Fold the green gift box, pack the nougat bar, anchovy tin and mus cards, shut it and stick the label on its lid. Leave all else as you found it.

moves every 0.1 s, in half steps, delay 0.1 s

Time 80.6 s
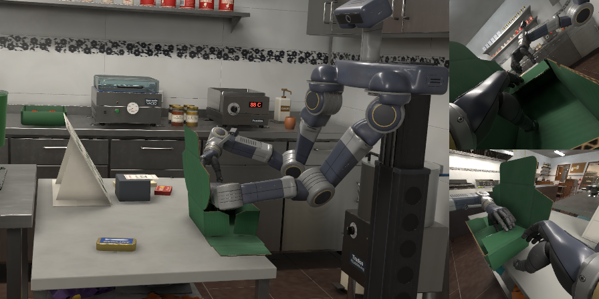C509 R495609769529576442433473431055t515512625i521582626m504582626r488583622l472585609e567602831 L498622728484579559520561423096t515509623i521394624m504393625r487393622l472396602e572597714

R522496463520448541500
R524498461522442544500e447470514
R526500461522440544500e446466512
R528502464523438546500 Lm500503500
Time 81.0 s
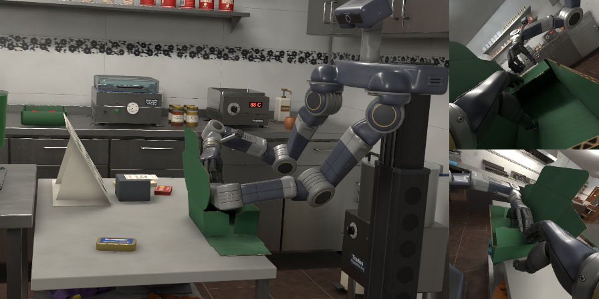C509 R499609762522591465474471408055t515512625i521582626m504582625r488583622l472585609e558597833 L498622728484579559520561424096t515507624i521395624m504394626r487393622l472396602e572597714

R527504470522440544500
R517502482512462528500
R507500495505486509500 Lt501501499
hold
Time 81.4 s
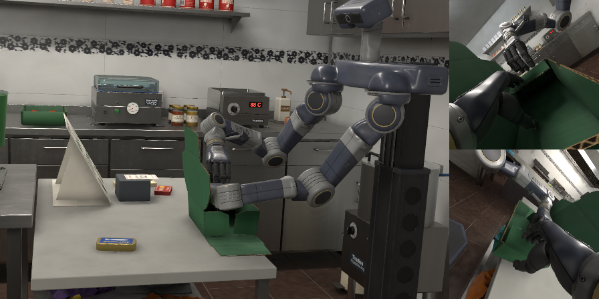C509 R503610757503599484520484403055t515512625i521582626m504582625r488583622l472585609e549592833 L498622728484579559520561424096t515507624i521395624m504394625r487393622l472396602e573597714

hold
Lt501500501i500500499m501503501
hold
hold
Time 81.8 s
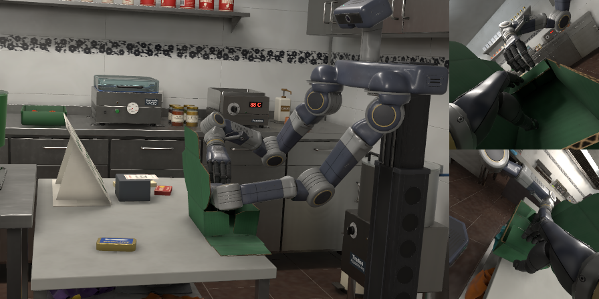C509 R503610757503599485521485403055t515512625i521582626m504582625r488583622l472585609e548591834 L498622728484579559520561424096t515507623i521395624m504394625r487393622l472396602e573597714

Lt501500500i500500501
Lt501501499i500500501
Lt501502499
Lm500503500
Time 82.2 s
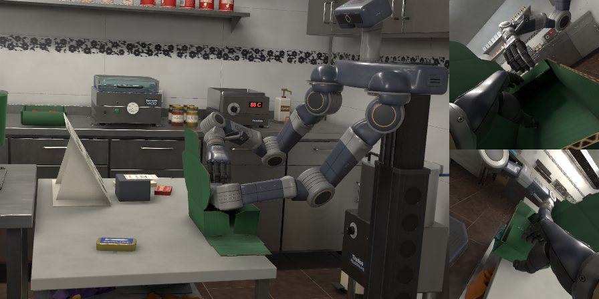C509 R503610757503599485520484403055t515512625i521582626m504582625r488583622l472585609e548591833 L498622728484579559520561424096t516506624i521394624m505394625r487393622l472396602e573597714

hold
hold
hold
Lm499502501
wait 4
Lm500503500
Lt502502499
Rt500502500i500498500m500498500r500498500l500497500
R505516497504496503500t500505500i500496500m500495500r500495500l500494500
R507534491510490503500i500496500r500495500 Lt502501500
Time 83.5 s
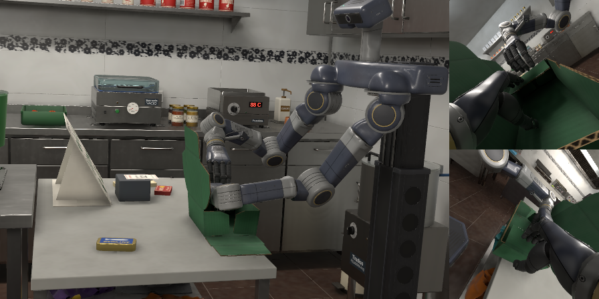C509 R503610757503599485520484403055t515512625i521582626m504582625r488583622l472584609e548591834 L498622728484579559520561424096t515507623i521394624m504394625r487393622l472396602e573597714

R508540489514490502500t500504500i500495500m500495500r500495500l500494500
R507540491518496503500t500504500i500495500m500496501r500495500l500494500 Lm500499500
R505536493516500504500t500504500i500494500m500501501r500495500l500494500
R503534496514500504500t500504499i500499499r500495500l500494500e492496499 Lm500498500
